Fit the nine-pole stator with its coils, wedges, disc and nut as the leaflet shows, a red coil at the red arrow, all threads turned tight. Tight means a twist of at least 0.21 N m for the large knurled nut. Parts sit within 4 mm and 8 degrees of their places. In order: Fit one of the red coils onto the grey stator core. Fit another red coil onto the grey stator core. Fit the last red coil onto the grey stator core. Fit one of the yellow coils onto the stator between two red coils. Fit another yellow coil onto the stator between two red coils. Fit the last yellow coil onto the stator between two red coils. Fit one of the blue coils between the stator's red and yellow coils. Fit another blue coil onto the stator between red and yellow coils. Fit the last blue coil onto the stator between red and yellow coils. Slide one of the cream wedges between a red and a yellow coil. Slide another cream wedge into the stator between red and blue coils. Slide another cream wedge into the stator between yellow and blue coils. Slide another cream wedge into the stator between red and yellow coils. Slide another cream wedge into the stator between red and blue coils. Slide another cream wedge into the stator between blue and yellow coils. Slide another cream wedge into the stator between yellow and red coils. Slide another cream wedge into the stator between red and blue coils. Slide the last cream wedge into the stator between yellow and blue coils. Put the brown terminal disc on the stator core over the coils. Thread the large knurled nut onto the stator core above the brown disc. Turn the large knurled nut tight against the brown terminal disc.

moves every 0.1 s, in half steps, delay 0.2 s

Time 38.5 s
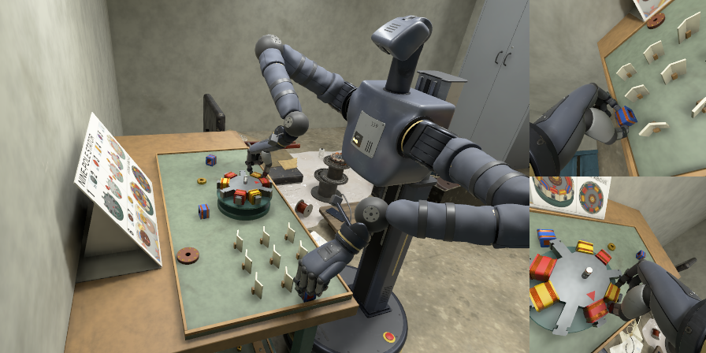C529 R504632492498600498413500550018t515523624i515569626m507545563r490543556l478542551e506544546 L538645386500600500592500540017t515476624i515431626m506457574r490460566l478461560e635579369

R500478500t501494500i500506500m500499505r500498504l501498502 Lt501490497i502512496m500499498r500500498l501499498
R497472507t500496500m500498507l500499503 Lt501482495i503518494m500500497r500500497
R486470517t500498500m500499508r500498507l501498506 Lt502479494i503520493m500500497r500500497l501500497
R467480541501498498500m500500506r500500504l500499504 Lt501479494m500500497r500500497l501500497
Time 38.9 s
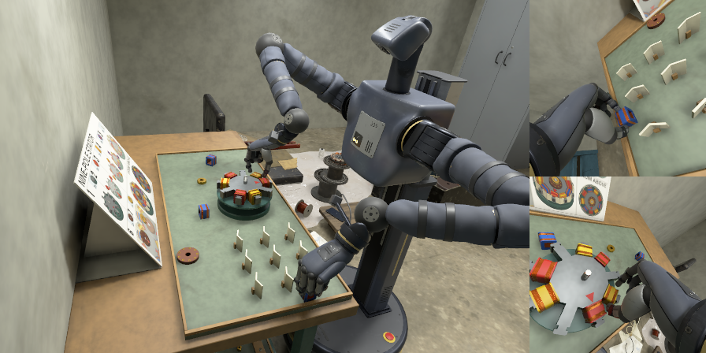C529 R504628493498600498413500550025t515518624i515575626m507543567r490541559l478540553e507542548 L538645385500600500592500540016t515476624i516434625m506456572r490460565l479460558e635579369

R447492563501496498500m500501504r500500502e500496582 Lm500500497r500500497
R431502583500494500500r500500502l500500502e504504601 L499486502m500500497r500500497l500500498
R423508592500494500500 L499466502m500500497r500500497l500500498
R424516595501494498500m500500501r500500502e504546619 L495438506500504500500
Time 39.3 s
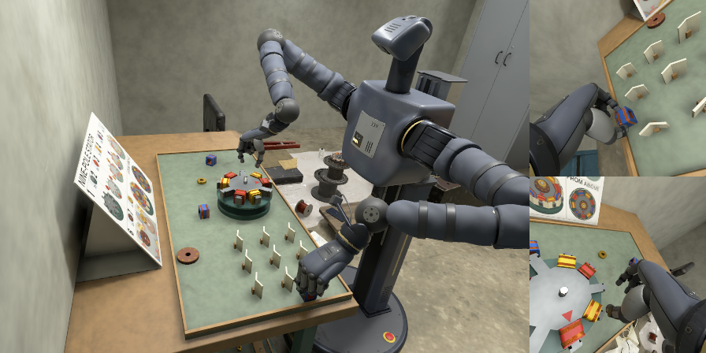C529 R493626505499600498412500548026t515518624i515575626m507544573r490541563l478539557e508541565 L538644385500600500592500540015t515476624i515434625m506456568r490460561l479460555e635579369

R424524595503494500500r500500502l501500501e503576621 L487418516500508500500m500500497r500499497l500499498
R422532594502496501500e509586613 L467414538500518500500
R419536594502496501500l500500501e521574599 L447426560501530498500t502480495m500500497l500499498
R423536589500494500500e528568587 L431454573500538497500
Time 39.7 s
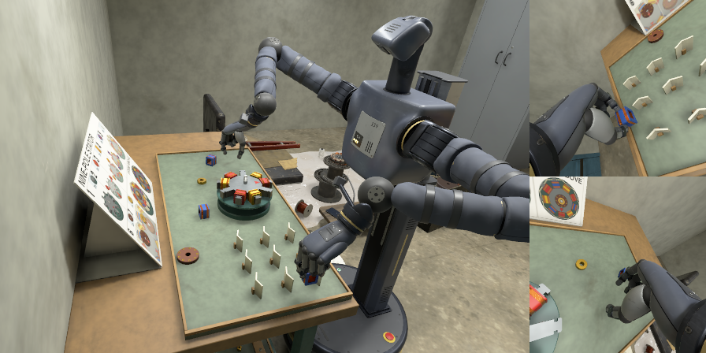C529 R477631526500600499410500544026t515518624i515575626m507544574r490541566l479539559e510555590 L535629390499600500594501533015t515475624i515434625m506456565r490459558l479460553e634576368

R431534583e529556569 L425478581500542500500m500499499r500499499l500499499e406462499
R449524564502498501500 L425494584500542500500e402470504
R469514539502498501500 L425500584502542501500e402472511
R486506514 L424500582502542501500t502479494r499499499e401474518
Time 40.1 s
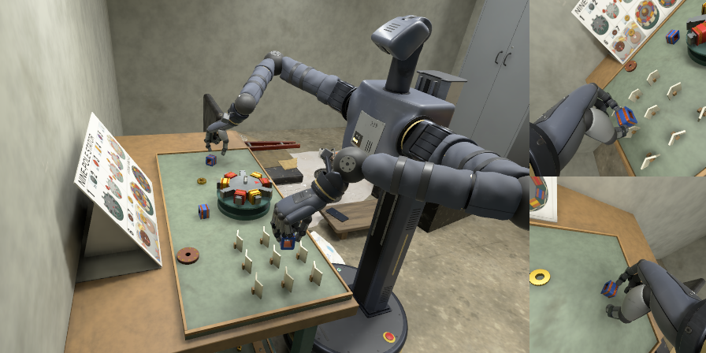C529 R463638544501600500409501541026t515518624i515575626m507544574r490541566l478539559e515566605 L519622407501600500600499503016t515476624i515434625m506456563r490459557l478459551e614567368

R496502505 L424500582502542501500e402482524
L422500584502544501500e402488529
L424500585500544503500e402494536
L425500584500542503500e402504542
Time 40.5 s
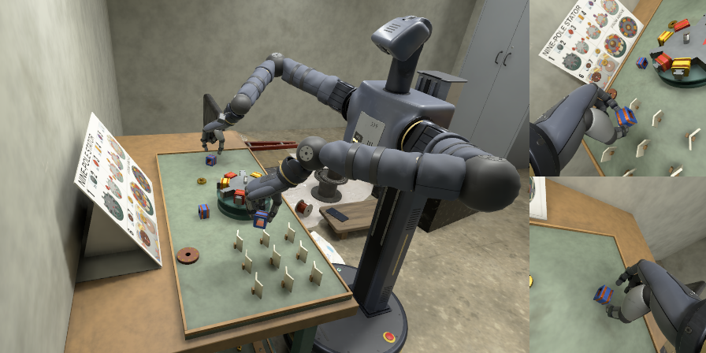C529 R461638546500600500409500541026t515518624i515575626m507544574r490541566l478539559e516566606 L503622425501600500596499471016t515476624i515434625m506456563r490458556l478458551e592562374

L424500582502542501500e401512549
L424500582502544501500
L424500582502542501500
L431502576500538500500
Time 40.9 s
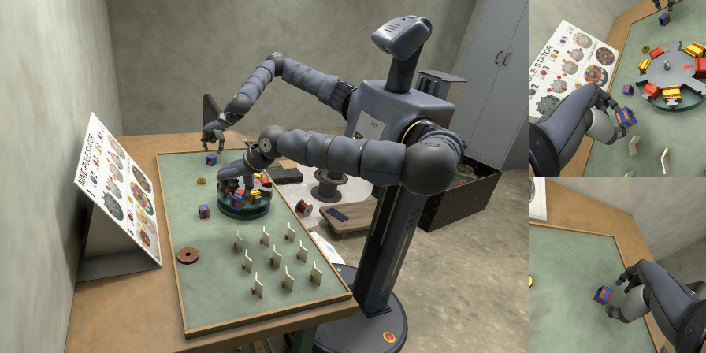C529 R461638546500600500409500541026t515518624i515575626m507544574r490541566l478539559e516566606 L486622444501600500582500442016t515476624i515434625m506456563r490458556l478458551e571564384

L440506565499534502500
L459524544500524503500e454528545
L478542524500512503500
L492544507
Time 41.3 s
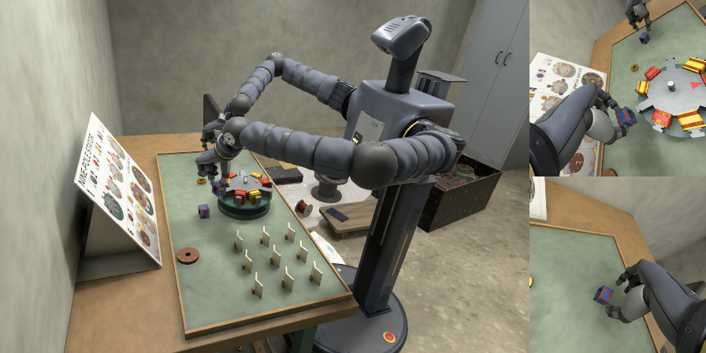C529 R461639546500600500409500541026t515518624i515575626m507544574r490541566l478539559e516566606 L474625458501600500565499424016t515476624i515434625m506456563r490458556l478458551e555571397

L500534500
L503518497
hold
L500498500
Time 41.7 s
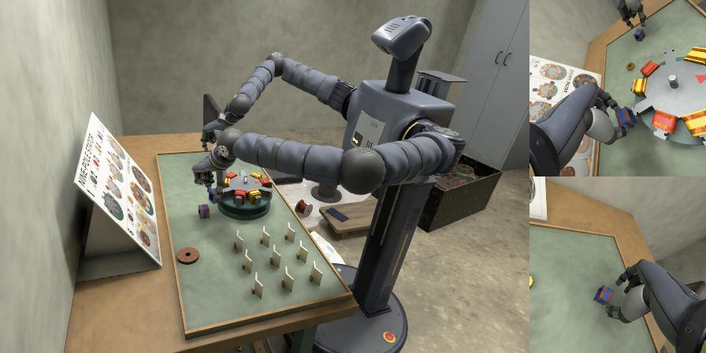C529 R461638545500600500409500541026t515518624i515575626m507544574r490541566l478539559e516566606 L473632459500600500564500423016t515476624i515434625m506456563r490458556l478458551e554575398

R500500500
hold
L503498503503500497500
L507498508504498495500
L510500510
L512500510
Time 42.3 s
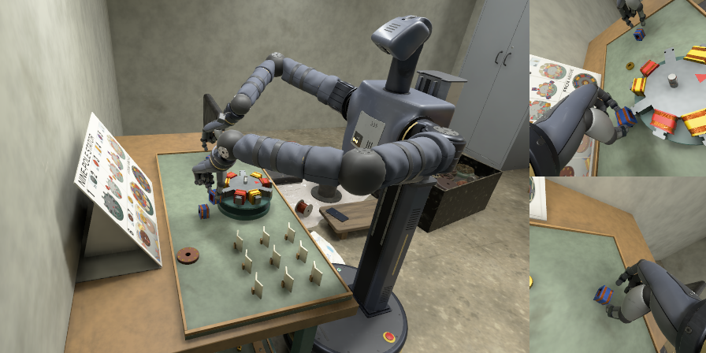C529 R461638546500600500409500541026t515518624i515575626m507544574r490541566l478539559e516566606 L473632459501600501564500423016t515476624i515434625m506456563r490458556l478458551e554575398

L517498511
L520498516
L523498519
L525500520t504479494i503519494m500499499r500499500e507484495
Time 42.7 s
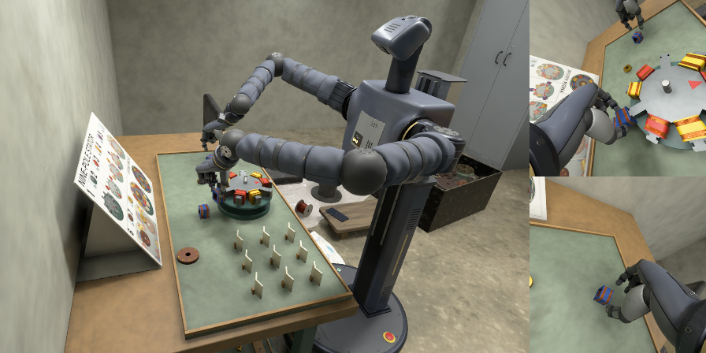C529 R461638546500600500409500541026t515518624i515575626m507544574r490541566l478539559e516566606 L476632462502600501564500424016t515476624i515434625m506456563r490458556l478458551e555574397

L520500516
L516500513
L509498508
hold
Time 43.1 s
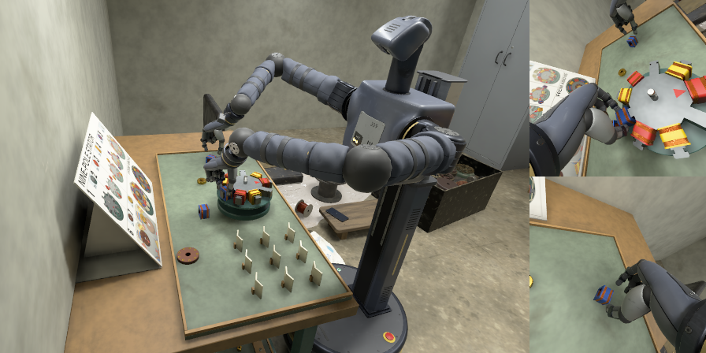C529 R461638546500600500409500541026t515518624i515575626m507544574r490541566l478539559e516567606 L481632465502600501564500424016t516476624i515434625m506455562r490457556l478458551e556572397

hold
hold
hold
L502500501t502484496i502515496
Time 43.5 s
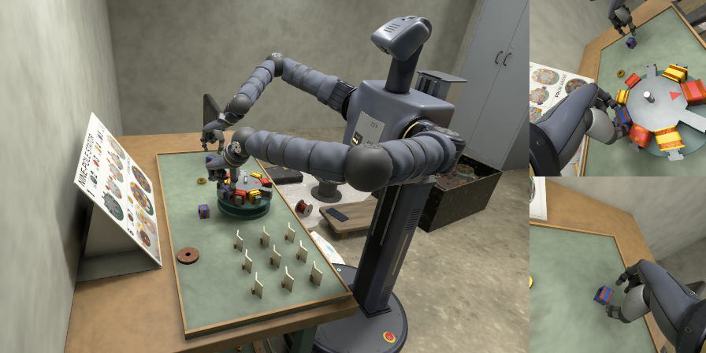C529 R461638545500600500409500541026t515518624i515575626m507544574r490541566l478539559e516567606 L481632466502600501564500423016t516475624i515434625m506455562r490457556l478458551e556572397

Lt501495499i501505499
Lt500501500i500499500
L502498501t500502500i500498500
L502488501t500503500i500497500
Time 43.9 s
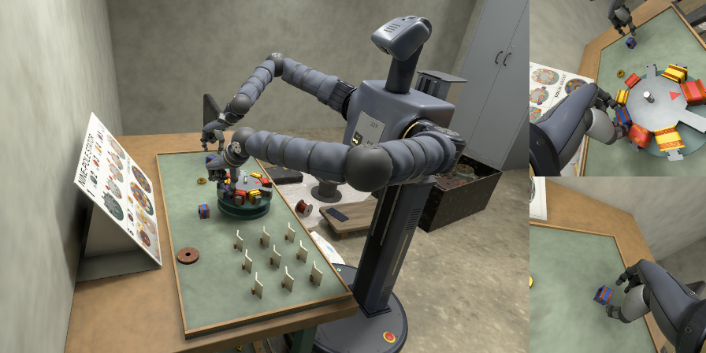C529 R461638546500600500409500541026t515518624i515575626m507544574r490541566l478539559e516567606 L482632466502600501564500423018t515476624i515433626m506455562r490457556l478458551e556572397

L500478500500502500500t501502500
L493476497500506500500
L480482489499512502500t500499500i500498500m500501504r500502502l500501501
L458492476499528502500i500499500m500502507r500501504l500501503
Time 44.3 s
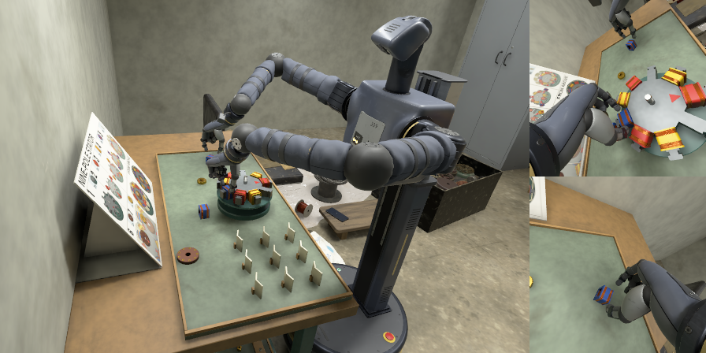C529 R461638546500600500409500541026t515518624i515575626m507544574r490541566l478539559e516567606 L481628466502600501563500422022t516479624i515430626m506455562r490457556l478458551e556571397

L439506467499540502500m500502507r500503505
L446532472500538503500m500501507r500501506l501501505
L461552481500528503500m500500505
L480550489499514502500m500500502r500499503l500500503e483526527
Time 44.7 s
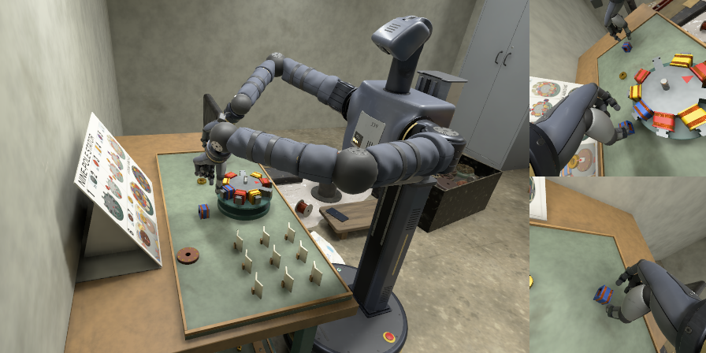C529 R461639546500600500409500541026t515518624i515575626m507544574r490541566l478539559e516567606 L471630460501600501542500409020t515478624i515429626m506457570r490460562l478460555e549580404

L495536496m500499502r500500502l500500502
L501518498r500500502
hold
Ll501500501
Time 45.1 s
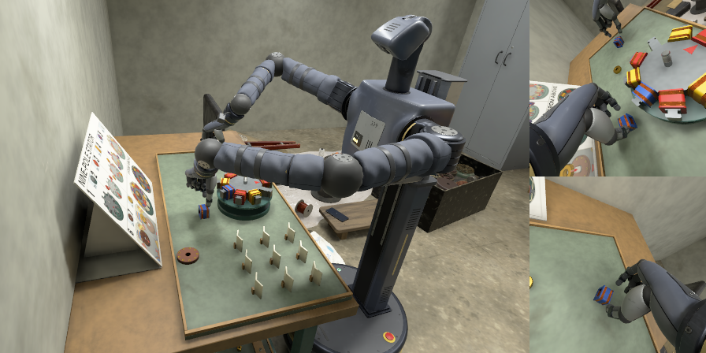C529 R461638546500600500409500541026t515518624i515575626m507544574r490541566l478539559e516566606 L468638459500600500537500407020t515478624i515429626m506457574r490460565l478460558e547584408

hold
L500500500t500504500i500496499l501501501
L501508498
L500516497i500497500
L498522499
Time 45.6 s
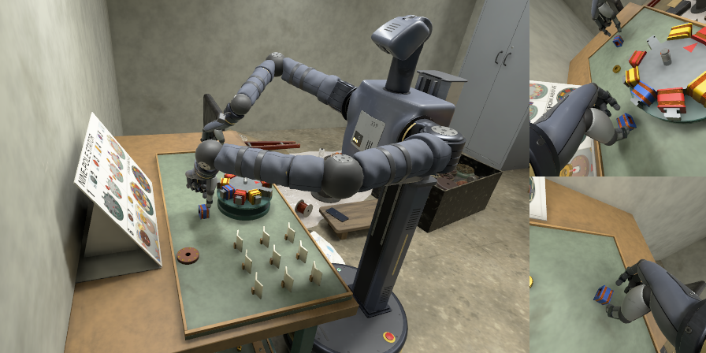C529 R461638546500600500409500541026t515518624i515575626m507544574r490541566l478539559e516566606 L468639459500600500537500407025t515481624i515426625m506456574r490460566l479461560e547584408

L500526500
L502522501
L500514500
hold
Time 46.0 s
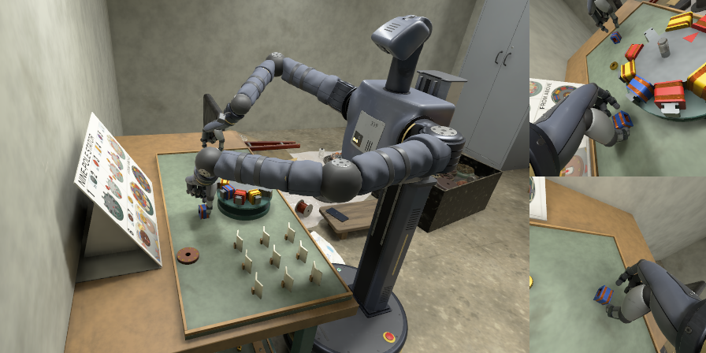C529 R461638546500600500409500541026t515518624i515575626m507544574r490541566l478539559e516566606 L468644459500600500537500407026t515482624i515425626m506456574r490460566l479461560e547587408

hold
hold
L500502500t500494500i500505500
hold
Li500505500
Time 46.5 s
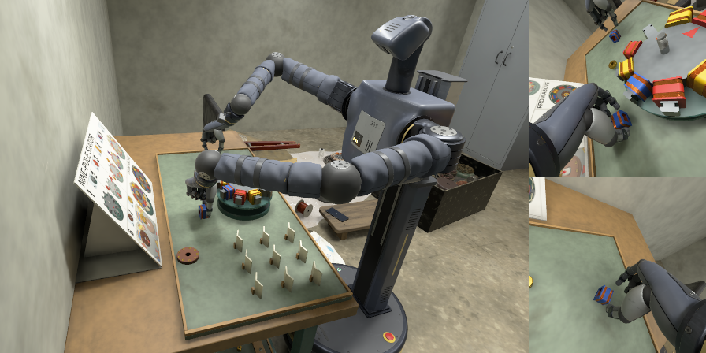C529 R461638546500600500409500541026t515518624i515575626m507544574r490541566l478539559e516566606 L468645459500600500537500407025t515481624i515426626m506456574r490460566l479461560e547588409

Lt500496500i500505500
Lt500496500i500505500
Lt500501500i500501500
Lt500494499i501508498m500500499r500500499l500500499
